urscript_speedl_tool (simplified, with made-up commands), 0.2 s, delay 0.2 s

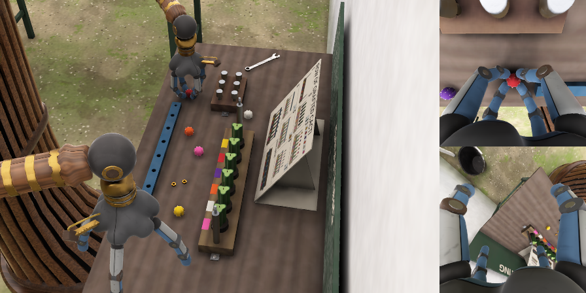R -195 948 645, 0 100 0, 17 0 99, 195, tips 0 -110 179, 109 0 179, 0 109 179, -109 0 179. L -138 1305 1599, 0 100 0, 58 0 -82, 27, tips 0 24 178, 22 0 179, 0 -23 179, -25 0 179. Base. Camera 1328, -1 71 71, 100 2 0

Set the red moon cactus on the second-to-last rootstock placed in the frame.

right: speedl(in_tool([0.002, 0.002, -0.002, 0.00, 0.00, 0.00]), a=5)
right: rq_move(0)
right: set_thumb([0.000, 0.000, 0.000])
right: set_index([0.000, 0.000, 0.000])
right: set_middle([0.000, 0.000, 0.000])
right: set_ring([0.000, 0.000, 0.000])
left: speedl(in_tool([-0.034, 0.171, -0.126, 0.00, 0.00, 0.00]), a=5)
left: rq_move(239)
left: set_thumb([0.000, -0.006, -0.004])
left: set_index([0.000, 0.000, 0.000])
left: set_middle([0.000, 0.000, 0.000])
left: set_ring([0.000, 0.000, 0.000])
set_base([0.000, 0.000, 0.00])
